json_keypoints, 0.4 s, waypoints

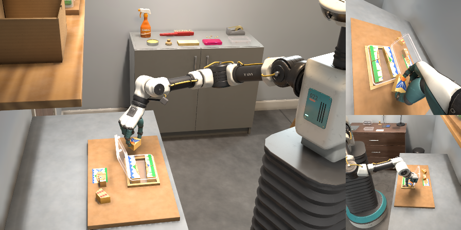R 433 -528 98, -6 -3 -100, 93 37 -6, 27, tips 15 17 125, 15 75 126, 6 44 66, -10 42 59, -21 40 54. Base. Camera 1057 676 952, -49 -73 -48, -84 54 4
{"arm": {"points": [440.2, -524.8, 217.7, 411.1, -536.6, 99.5, 455.1, -519.2, 96.5], "thumb": [15.5, 17.3, 124.7], "index": [15.2, 75.0, 125.5], "middle": [6.3, 44.4, 66.1], "ring": [-9.7, 41.8, 59.3], "little": [-21.5, 40.3, 54.0]}, "base": [0.0, 0.0, 0.000]}

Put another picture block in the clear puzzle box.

{"arm": {"points": [440.7, -494.0, 216.1, 422.7, -509.6, 97.4, 447.1, -488.6, 95.4], "thumb": [15.9, 23.7, 123.5], "index": [15.8, 68.6, 124.7], "middle": [6.3, 44.4, 66.0], "ring": [-9.8, 41.6, 59.1], "little": [-20.6, 40.5, 54.6]}, "base": [0.2, 0.0, 0.000]}
